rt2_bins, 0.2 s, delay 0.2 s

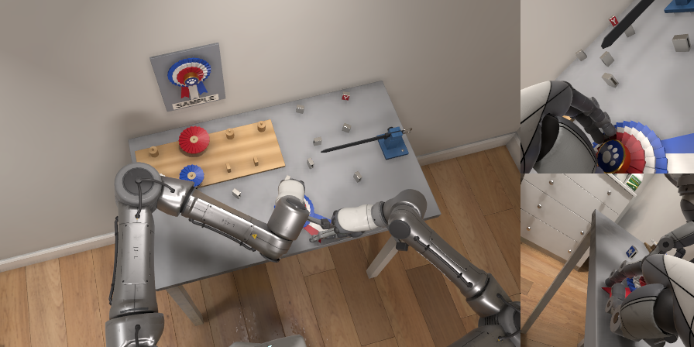R 502 -168 -9, -2 25 -97, -9 96 25, 0, tips 27 86 102, 31 118 130, 6 44 70, -10 40 63. L 558 -49 39, -1 -2 -100, -100 -2 1, 51, tips 13 -17 134, 26 -84 135, 7 -85 136, -11 -44 71. Base. Camera 55 -12 1328, 42 5 -91, 9 -100 -1

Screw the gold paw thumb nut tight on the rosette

0 128 128 128 128 128 128 255 128 128 128 128 128 128 128 128 128 128 128 128 128 128 128 128 128 129 131 128 128 128 128 128 128 128 129 128 128 128 128 128 128 128
